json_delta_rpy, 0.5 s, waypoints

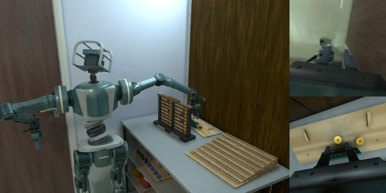R 87 -812 83, 1 -17 -98, -100 -6 0, 42. L 168 413 6, 1 1 -100, 100 -1 1, 36. Base. Camera -1613 217 918, 90 -31 -32, -33 -94 -1

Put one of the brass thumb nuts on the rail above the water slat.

{"right": {"position": {"x": -0.7, "y": -9.1, "z": -54.2}, "rotation": {"roll": -0.1, "pitch": 0.0, "yaw": 0.0}}, "left": {"position": {"x": 0.2, "y": -0.4, "z": 0.2}}, "base": {"forward": 0.0, "left": 0.1, "turn_left": 0.0}}
